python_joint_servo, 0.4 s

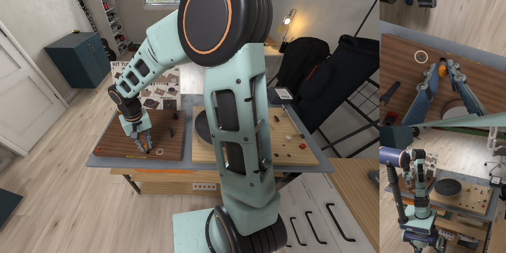R joints -11 26 32 110 -17 49 30, 389 272 108, 0 0 -100, -37 93 0, 21. Torso joints 356. Base. Camera -2 124 641, 66 -9 -74, -14 -99 0
arm.servo_j([-0.188, 0.449, 0.559, 1.920, -0.302, 0.858, 0.520])
arm.gripper.move(0.021)
torso.move(0.356)
base.move(0.000, 0.000, 0.000)

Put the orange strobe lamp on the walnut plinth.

arm.servo_j([-0.201, 0.463, 0.549, 1.928, -0.318, 0.845, 0.529])
arm.gripper.move(0.011)
